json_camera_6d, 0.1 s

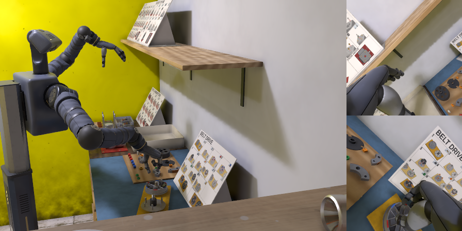R -94 259 1759, 3 97 24, 94 -11 33, 15, tips 15 26 125, 15 67 126, 6 44 75, -10 41 66, -22 39 59. L -330 -294 2046, 25 91 34, -96 28 -5, 96, tips 15 12 123, 21 -106 124, 4 -106 125, -13 -107 122, -28 -104 102. Camera 1609, -1 -97 -26
{"right": {"position": [-0.094, 0.259, 1.759], "rotation": [-0.345, -0.215, 0.914, 0.938, -0.105, 0.330], "gripper": 0.015, "thumb": [0.015, 0.026, 0.125], "index": [0.015, 0.067, 0.126], "middle": [0.006, 0.044, 0.075], "ring": [-0.010, 0.041, 0.066], "little": [-0.022, 0.039, 0.059]}, "left": {"position": [-0.330, -0.294, 2.046], "rotation": [0.146, 0.315, -0.938, -0.958, 0.280, -0.055], "gripper": 0.096, "thumb": [0.015, 0.012, 0.123], "index": [0.021, -0.106, 0.124], "middle": [0.004, -0.106, 0.125], "ring": [-0.013, -0.107, 0.122], "little": [-0.028, -0.104, 0.102]}}

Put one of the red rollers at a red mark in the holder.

{"right": {"position": [-0.107, 0.254, 1.797], "rotation": [-0.339, -0.223, 0.914, 0.940, -0.112, 0.322], "gripper": 0.014, "thumb": [0.015, 0.027, 0.124], "index": [0.015, 0.067, 0.125], "middle": [0.006, 0.044, 0.075], "ring": [-0.010, 0.040, 0.066], "little": [-0.021, 0.039, 0.059]}, "left": {"position": [-0.329, -0.294, 2.046], "rotation": [0.146, 0.315, -0.938, -0.958, 0.280, -0.055], "gripper": 0.096, "thumb": [0.015, 0.012, 0.123], "index": [0.021, -0.106, 0.124], "middle": [0.004, -0.106, 0.125], "ring": [-0.013, -0.107, 0.122], "little": [-0.028, -0.104, 0.102]}}
